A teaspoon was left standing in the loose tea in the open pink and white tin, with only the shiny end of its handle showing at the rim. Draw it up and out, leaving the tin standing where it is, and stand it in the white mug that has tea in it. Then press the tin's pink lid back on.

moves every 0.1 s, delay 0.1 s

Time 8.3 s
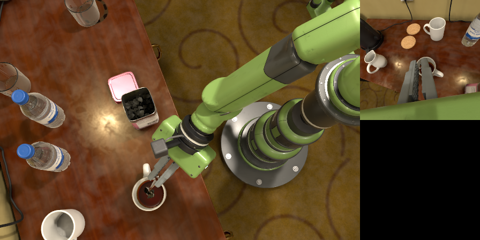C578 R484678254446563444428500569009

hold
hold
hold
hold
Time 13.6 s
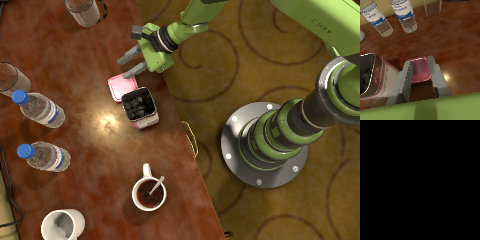C578 R458717328422554470464500593032

R500503499
hold
hold
hold
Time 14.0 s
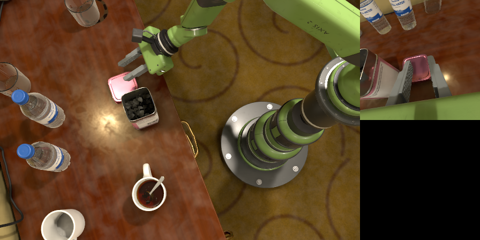C578 R458719328422554470464499593032

R498504498
R496508495499500500500
R493513492
R491515490
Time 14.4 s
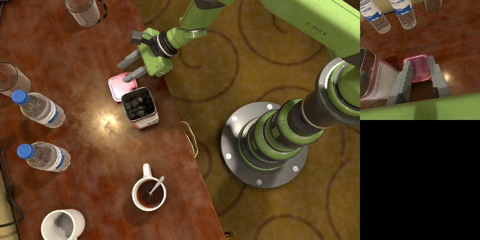C578 R457721327422554470464500593032

R493516491
R496514494
R498512498
R499510500
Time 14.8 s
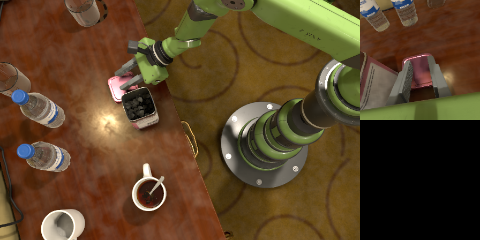C578 R454727323422554470464500593032

R499506501
R499504502
R498504506
R497504511
